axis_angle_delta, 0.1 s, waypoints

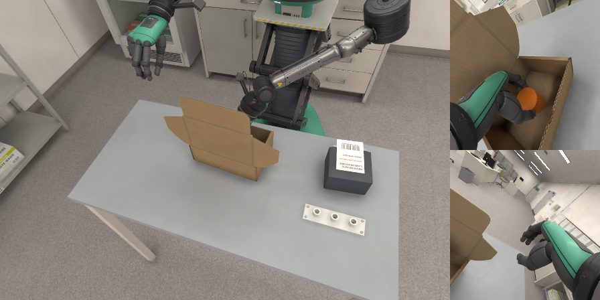R 617 -200 299, 42 0 -91, 91 3 42, 28, tips 15 26 124, 24 69 125, 6 70 125, -10 40 66, -21 39 59. L 592 -8 53, -2 -3 -100, -77 64 0, 49, tips 16 -12 124, 24 -76 126, 7 -76 125, -10 -43 56, -22 -42 51. Base. Camera 1055 270 747, -50 -32 -80, -43 90 -9

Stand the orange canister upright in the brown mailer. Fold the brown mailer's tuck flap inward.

right position: 0.1 0.0 0.0; rotation: 0.98 -0.15 0.16 0.1; gripper: 3.6; thumb: -0.1 -0.5 0.1; index: 0.0 0.3 0.1; middle: 0.0 0.2 0.1; ring: -0.1 0.0 0.0; little: 0.0 0.0 0.0
left position: 0.0 0.0 -0.2; rotation: 0.61 0.77 -0.20 0.2; gripper: 3.6; thumb: 0.0 0.1 0.0; index: 0.0 0.1 0.0; middle: 0.0 0.1 0.0; ring: 0.0 0.1 0.1; little: 0.0 0.0 0.0
base: 0.0 0.0 0.0
